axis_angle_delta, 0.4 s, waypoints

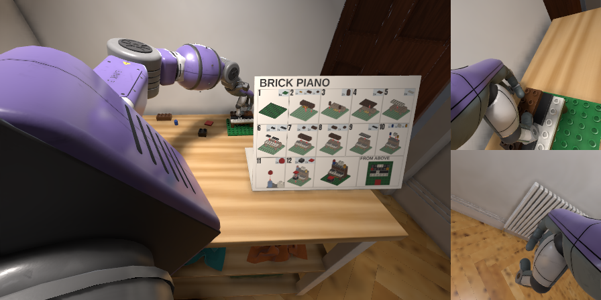R 451 -493 327, 1 0 -100, 76 -65 1, 7, tips 17 31 107, 18 63 108, 6 44 74, -10 40 66. L 570 598 46, 2 -1 -100, -94 -34 -1, 16, tips 17 -25 105, 18 -68 107, 6 -44 65, -10 -42 58. Base. Head 60 40. Camera 168 71 392, 38 66 -64, 87 -50 0

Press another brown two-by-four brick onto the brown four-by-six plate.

right position: 0.3 0.2 0.0; rotation: -0.60 0.80 0.01 0.2; gripper: 0.6; thumb: 0.0 0.1 0.0; index: 0.0 0.0 0.0; middle: 0.0 0.0 0.0; ring: 0.0 0.0 0.0
left position: 0.2 0.2 -0.3; gripper: 0.1; thumb: 0.1 -0.5 0.0; index: 0.0 0.6 -0.1; middle: 0.0 0.0 -0.1; ring: 0.0 -0.1 0.0
base: 0.0 0.0 0.0
